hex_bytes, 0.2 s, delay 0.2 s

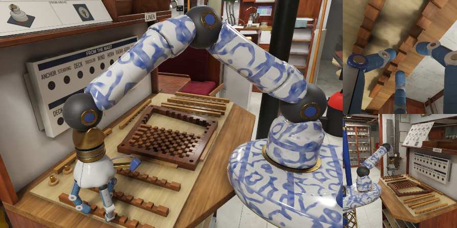R -177 445 425, 0 100 0, -40 0 -92, 42, tips 0 -15 147, 31 18 147, -31 18 147. Base. Camera 487, -1 43 90, 100 2 0

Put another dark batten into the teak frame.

808801810800800800B4A800800800800800800800800800800800800
